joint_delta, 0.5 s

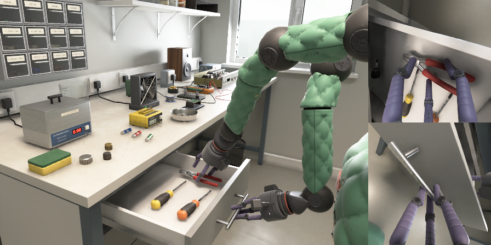R joints -31 46 84 60 39 -71 75, 435 50 23, 86 -1 -50, 50 0 86, 19. L joints -18 59 39 61 75 -18 67, 629 -98 39, 49 -16 -86, -68 -69 -26, 64. Torso joints 178. Camera 229 801 559, 45 -84 -31, -88 -48 2

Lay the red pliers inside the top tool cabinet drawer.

R501501500499497499501481 L509521514466472502517515
